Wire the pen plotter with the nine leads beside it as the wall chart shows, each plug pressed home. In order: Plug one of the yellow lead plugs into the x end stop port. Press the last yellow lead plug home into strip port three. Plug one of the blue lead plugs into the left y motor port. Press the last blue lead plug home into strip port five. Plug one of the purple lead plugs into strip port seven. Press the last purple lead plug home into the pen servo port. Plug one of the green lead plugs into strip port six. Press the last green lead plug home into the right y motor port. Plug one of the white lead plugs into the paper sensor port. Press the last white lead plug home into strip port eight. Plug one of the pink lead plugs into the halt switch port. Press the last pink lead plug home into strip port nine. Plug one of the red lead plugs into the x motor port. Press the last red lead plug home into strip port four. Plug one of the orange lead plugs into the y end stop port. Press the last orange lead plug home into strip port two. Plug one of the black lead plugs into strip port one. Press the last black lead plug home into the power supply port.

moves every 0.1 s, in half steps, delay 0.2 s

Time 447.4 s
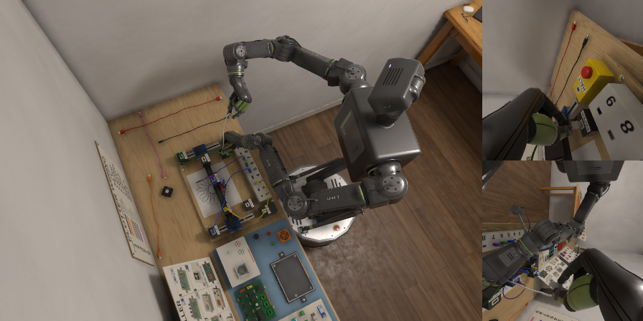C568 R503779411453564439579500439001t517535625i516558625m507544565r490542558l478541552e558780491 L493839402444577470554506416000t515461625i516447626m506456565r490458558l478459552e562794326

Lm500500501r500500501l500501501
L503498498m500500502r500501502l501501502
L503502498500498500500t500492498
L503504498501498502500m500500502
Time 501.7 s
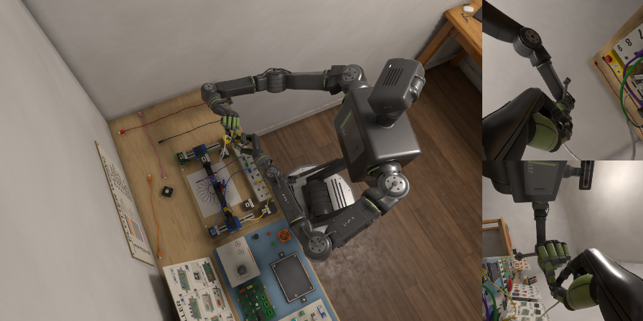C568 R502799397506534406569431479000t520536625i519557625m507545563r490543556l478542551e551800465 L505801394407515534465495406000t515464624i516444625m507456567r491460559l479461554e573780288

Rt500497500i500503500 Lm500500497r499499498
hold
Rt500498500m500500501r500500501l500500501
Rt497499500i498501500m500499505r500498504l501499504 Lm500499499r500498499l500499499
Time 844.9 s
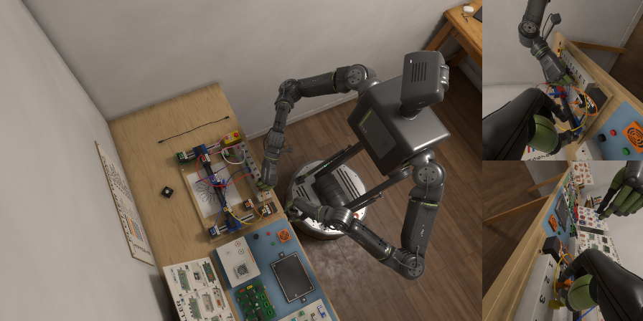C568 R534844359451583473529486405000t511539623i516559625m507545562r490543556l478542551e569819466 L558817323439574472541500409007t515469624i515438625m507456575r490460566l478461559e656802277

hold
hold
hold
R500516506
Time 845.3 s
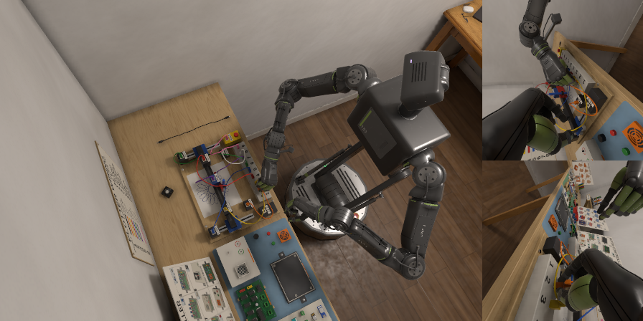C568 R534844359451583472529486405000t511539623i516560625m507545562r490543556l478542551e569819466 L558817323439574472541500409007t515469624i515438625m507456575r490460566l478461559e656802277

hold
R499516504
hold
hold
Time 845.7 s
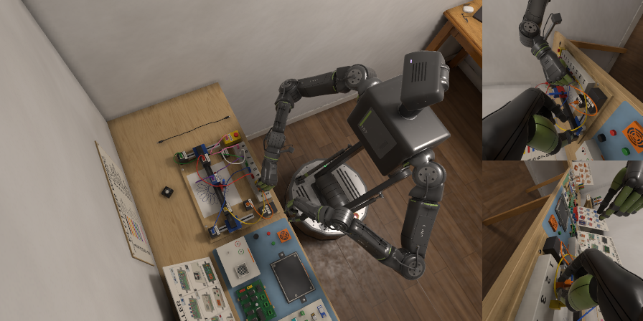C568 R534844359451583472529486405000t511539623i516560625m507545562r490543556l478542551e569819466 L558817323439574472541500409007t515469624i515438625m507456575r490460566l478461559e656802277

R500516506
hold
hold
R499510504t506514496i503483494
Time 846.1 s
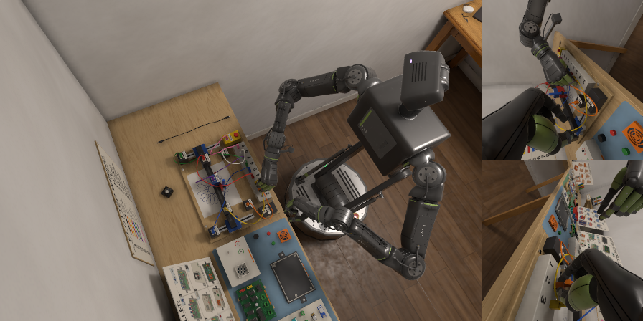C568 R534844359451583472529486405000t510539623i516560625m507545562r490543556l478542551e569819466 L558817323439574472541500409007t515469624i515438625m507456575r490460566l478461559e656802277

R501504502t506512497i503485495
R500500500t505508498i502489496m500500502r500499502l500499501
R500498500t504500500i500496499m500499507r500500504l501498505
R500498500502500501500t504494501i499501500m500500507r500498507l501497506
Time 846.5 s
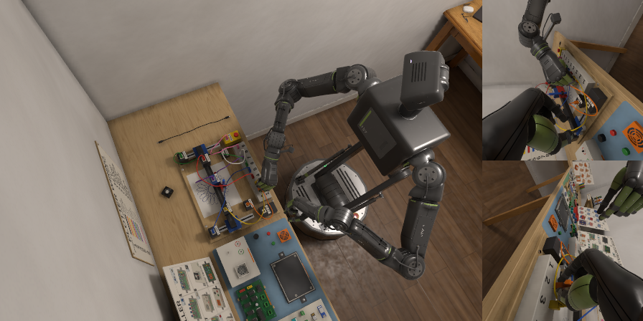C568 R534844359451583473529486405000t511539623i516559626m507545562r490543556l478542551e569819465 L557817323439574472541500409007t515469624i515438625m507456575r490460566l478461559e656802277

R500496500505496505500t503494501i499502500m500499509l501498507
R500492500508494506500t504495500
R500490500510492506500t503496500i500502500r500500502l500500502
R500490500510492508500i500501500m500500502r500500502l500500501
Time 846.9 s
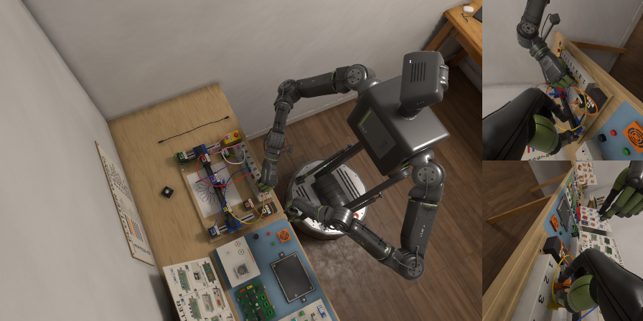C568 R534843359450583475531490405003t514534624i515561625m507544571r490541563l479539558e568818465 L557817323439574472541500409007t515469624i515438625m507456575r490460566l478461559e656802277

R500490500511492509500l500500501
R500488500510492508500t499498501
R500490500510492506500r500499501
R500492500507492504500t498499500
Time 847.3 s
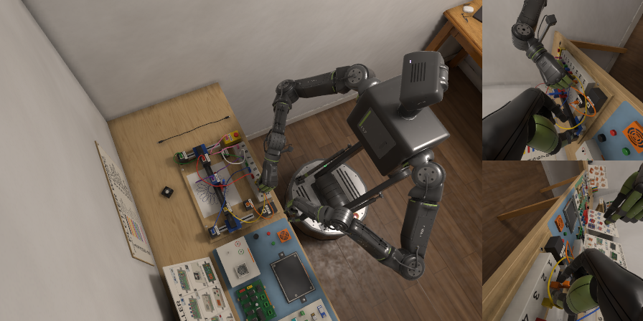C568 R533841358447582478537499407006t517531624i515562625m507543574r490541565l478539559e565816463 L557817323439574472541500409007t515469624i515438625m507456575r490460566l478461559e656802277

R500494500505494505500
Rt498500500
hold
hold
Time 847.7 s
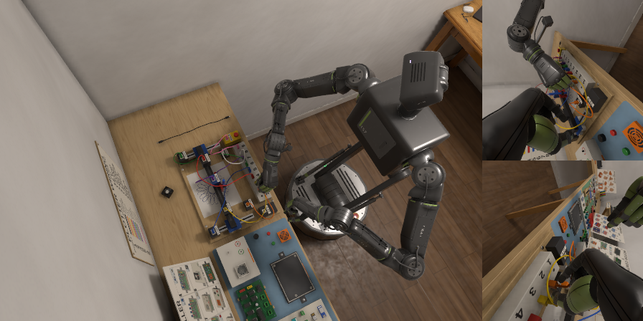C568 R533840358445581480541505409007t516531624i515562625m507543574r490540566l478539560e563813461 L557817323439574472541500409007t515469624i515438625m507456575r490460566l478461559e656802277

R502496499t499501500
Rt499506500i500495500
R502496499t500506500
Rt501506500i501495500
Rt501506500i501494500
Rt501506500i501495500
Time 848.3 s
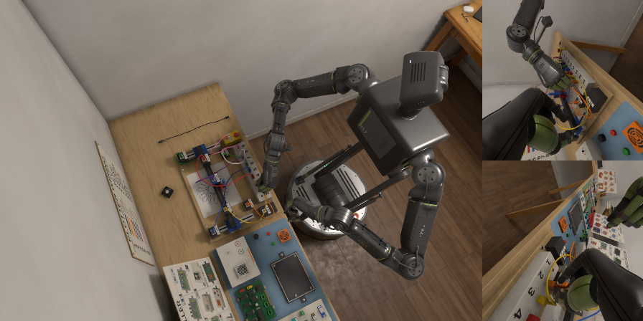C568 R533840358445581480541505409002t514534625i516559626m507543574r490540566l478539560e563813460 L557817323439574472541500409007t515469624i515438625m507456575r490460566l478461559e656802277

Rt500506500i500494500
Rt500507499i500499499
Rt500507499
Ri501496499
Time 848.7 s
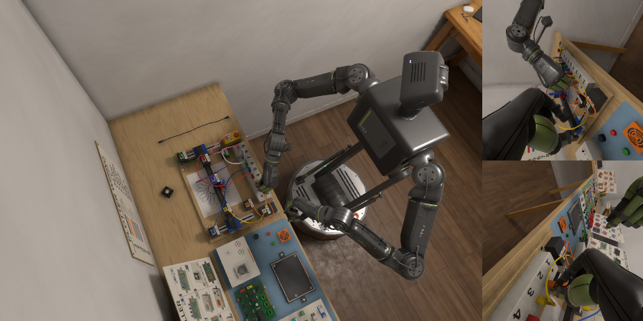C568 R533840358445581480541505409000t515540625i516555626m507543574r490540566l478539560e563813460 L557817323439574472541500409007t515469624i515438625m507456575r490460566l478461559e656802277

Rt501506498i501490498m500500498r500500499l500500499
Rt501504498i501490498m500500497r500500497l501500497
hold
Rt501508497i501491497m500500497r500500497
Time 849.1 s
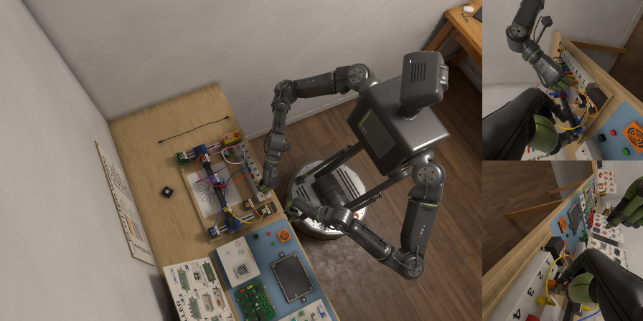C568 R533840358445581480541505409000t514542625i516556627m507543574r490540566l478539560e563813460 L557817323439574472541500409007t515469624i515438625m507456575r490460566l478461559e656802277

Rm500500497r500501498l500501498
Rt501511497i501491497m500500497r500501498
Rm500500497r500501498l500501498
Rt501513496i502490497m500500497r500500497l500501498
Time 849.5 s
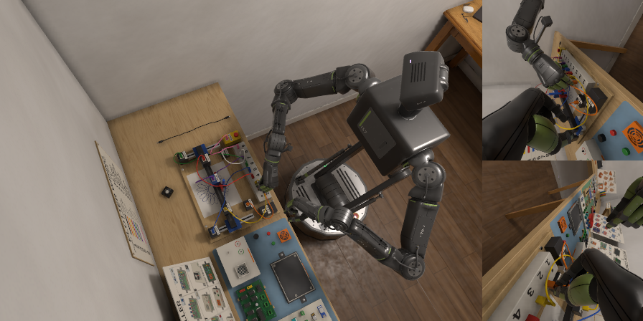C568 R533840358445581480541505409000t515538626i516552626m507544570r490540562l479539556e563813460 L557817323439574472541500409007t515469624i515438625m507456575r490460566l478461559e656802277

R501506504t501514496m500500497l500501498
R502512506500502500500m500500497r499501497l500501498
R503516510l500501498
R503522510499502498500m500501498l500501498
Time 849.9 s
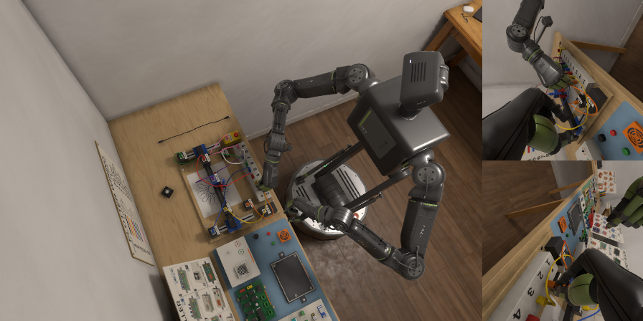C568 R533840358445581480541505409000t515539626i517553626m507544566r490541559l478541554e563813460 L557817323439574472541500409007t515469624i515438625m507456575r490460566l478461559e656802277

R500528508m500501498r500501498
R498528509
R498524509i502488496r500501499
R498524509
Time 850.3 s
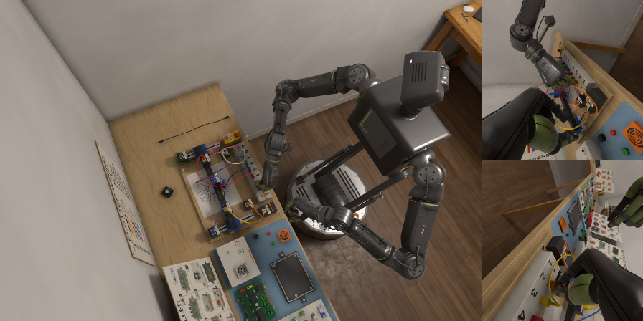C568 R533841358444580479540503408000t515540625i517553626m507545563r490542557l478542552e564814462 L558817323439574472541500409007t515469624i515438625m507456575r490460566l478461559e656802277

R500524508
R503524510
R500524508
R498522509
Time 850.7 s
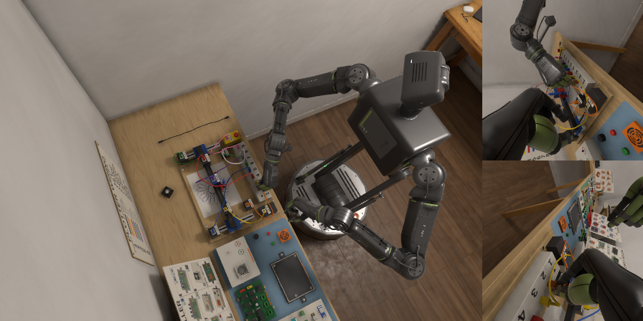C568 R533841358444580478540503408000t514540625i516553626m507545563r490543556l478542551e564814462 L558817323439574472541500409007t515469624i515438625m507456575r490460566l478461559e656802277

hold
R501524510
hold
R500522508
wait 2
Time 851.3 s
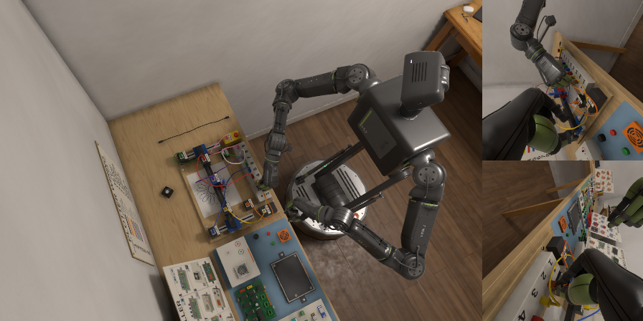C568 R533841358444580478540503408000t514540625i516553626m507545563r490543556l478542551e564815462 L558817323439574473541500409007t515469624i515438625m507456575r490460566l478461559e656802277

R500516506
R501510504i502489496
R501506502t501507497i501493497m500500502r500500502l501499501
R502504501t501498499i500502499m500499507r500499504l500499503
R502502499t501491499i499507499r500499506l501497506
R504498501t501490500i499509500r500499504l501498506
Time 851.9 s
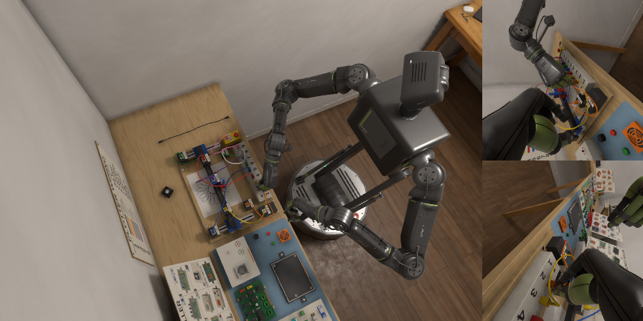C568 R533841358445581479540504408000t514541625i516554626m507545563r490543556l478542551e564814461 L557817323439574473541500409007t515469624i515438625m507456575r490460566l478461559e656802277

R511490503t501491500i499509500m500500502l501499505
R517480508t500496500i499507500m499500502r500500502l500500502
R522468511496500499500t500499500i500502500r500500502l500500502
R525458514493500498500i500499500m500500502r500500502
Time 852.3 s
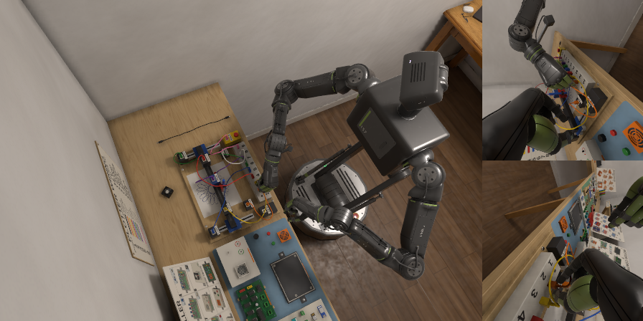C568 R534841358445581480540504408005t515532624i516561625m507544570r490541562l479539558e564814461 L557817323439574472541500409007t515469624i515438625m507456575r490460566l478461559e656802277

R528448517494500500500m500500502r500500502
R527440522496498501500m500500502
R527440532497498505500m500500502r500499501
R528442540496498509500r500499501
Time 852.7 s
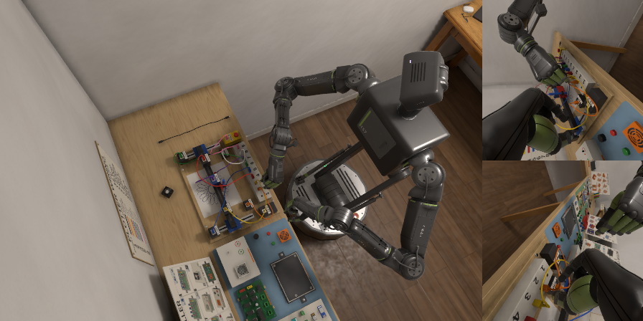C568 R539832361446581477540501408007t515531624i516563625m506544572r490541564l479539560e563813464 L557817323439574472541500409007t515469624i515438625m507456575r490460566l478461559e656802277

R528452542496500509500
R523460539496500507500
R519470530496500507500
R515476523
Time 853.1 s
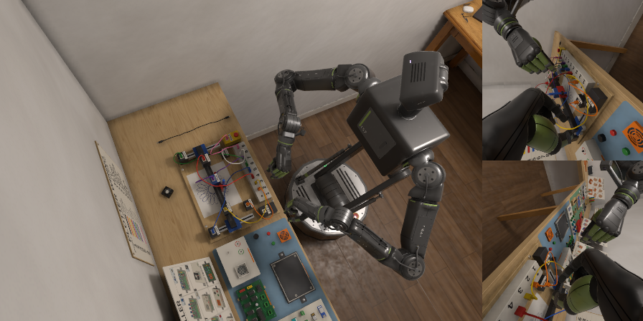C568 R544821368442577474541500409007t515531624i516562625m506543574r490540566l479539560e563808472 L557817323439574472541500409007t515469624i515438625m507456575r490460566l478461559e656802277

R510486512499500502500
R504494505501500502500
hold
hold
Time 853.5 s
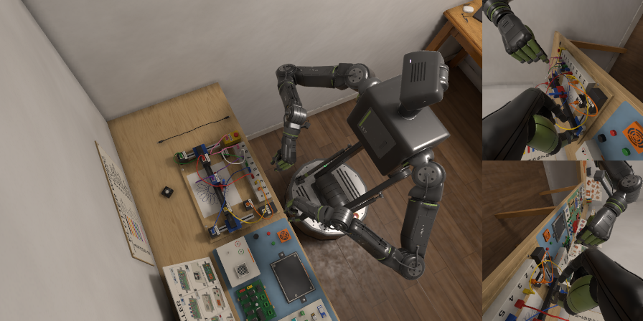C568 R547816373439574473541500409007t515531624i516562625m506544574r490540566l479539560e564806477 L557817323439574472541500409007t515469624i515438625m507456575r490460566l478461559e656802277

R497492518 L495502505501508498500t500495500i500504500
R493486535 L488508510503516495500
R487482551 L483512513504522491500
R486480562 L477516515503528489500t500496500i501504500
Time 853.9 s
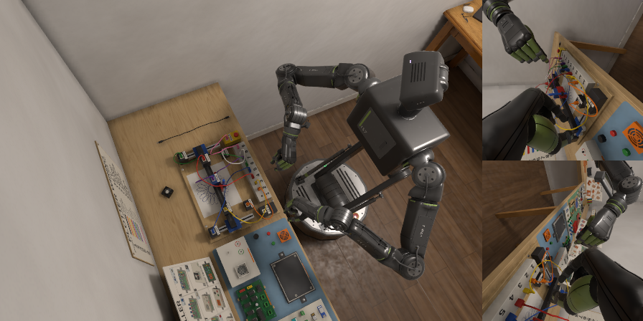C568 R547815374439574473541500409007t515531624i516562625m506544574r490540566l479539560e564806478 L557818323439575474539500408006t515468624i515438625m507456575r490460566l478461559e656802277

R484476571 L472524518503534487500t500496500i501504500
R483474573 L470532519503536487500t500496500
R484474569 L470536521502538485500t500496500i500504500
R486476560 L470540521500536485500t500496500i500504500
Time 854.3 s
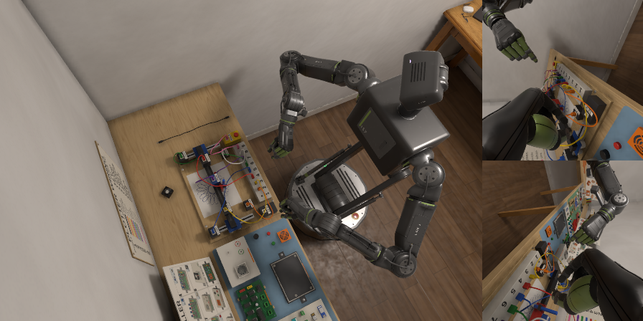C568 R544811387439574473541500409007t515531624i516562625m506544574r490540566l479539560e568798491 L552822327442580488520500402000t515463624i516443625m507456575r490460566l478461559e648801279

R489480549 L474540518499532488500i500504500
R492486538 L479538514499526490500t500496499i500503499m500500499
R497492519 L486532510500520494500t500491497i501508497m500500497r500500497l501500498
R502496506 L490526507499516496500t500494498i501505498
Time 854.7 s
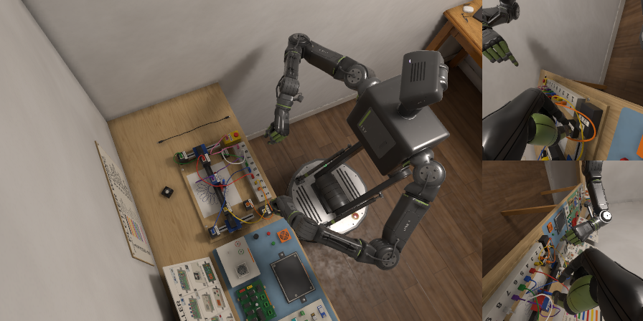C568 R540806400439574473541500409007t515531624i516562625m506544574r490540566l479539560e576788504 L545831332449586503493500400000t515459625i516447626m507456575r490460566l478461559e635803286

L496514501499508496500m500500497r500500497l501500497
L500504500m500500497r500500497l500500498
L504498499500500500500m500500497r500499498
Lr500499498l500499499
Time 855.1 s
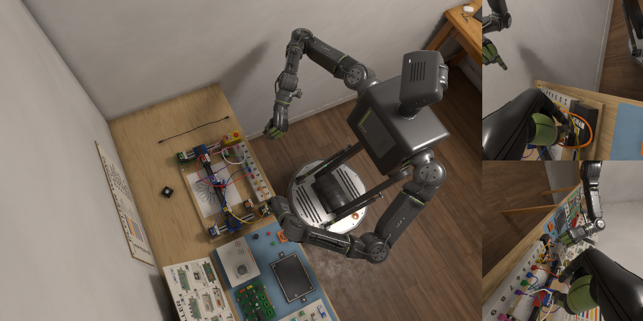C568 R539806403439574473541500409007t515531624i516562625m506544574r490540566l479539560e578785507 L543837334454588509481500402000t515458624i516447626m507456572r490460563l479461557e629803291

Li501504499
L502498499m500500499
hold
R501498498 Lt500496498
hold
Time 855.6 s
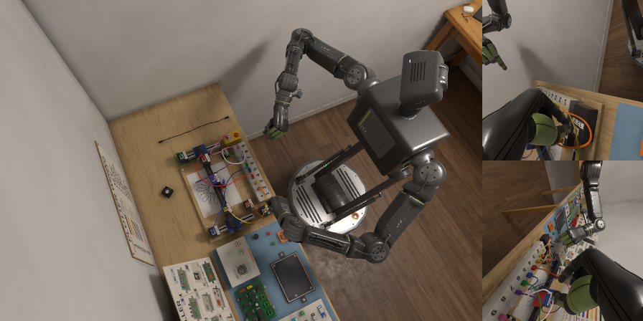C568 R539806403439574473541500409007t515531624i516562625m506544574r490540566l479539560e578785507 L543837334454588509481500402000t515458624i517447626m507456568r490459561l479460555e629803291

hold
R504498499
hold
L502506499
L499522498
L498532499i500503499
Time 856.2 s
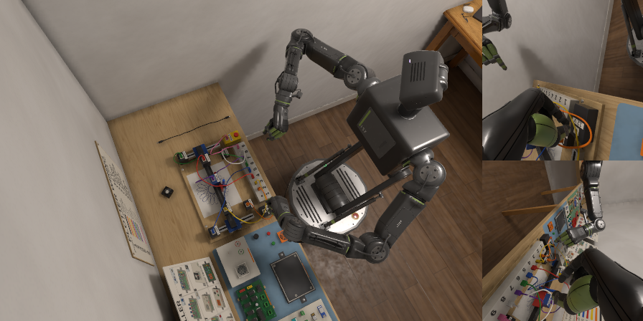C568 R539806403439574473541500409007t515531624i516562625m506544574r490540566l479539560e577785506 L543837334454588509481500402000t515458624i517447626m507456568r490459561l479460555e629803291

L498530499
L496520501t500496499
L496510501
L494502502
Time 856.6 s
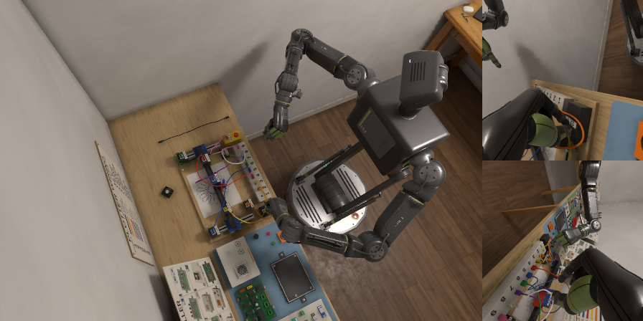C568 R539806403439574473541500409007t515531624i516562625m506544574r490540566l479539560e577785506 L542843334454588509481500402000t515458624i517447626m507456568r490459561l479460555e629805292

L488502503i501503499
L483502505
L479502506
L481502505t501492498i501506498m500500499r500499499l500500499
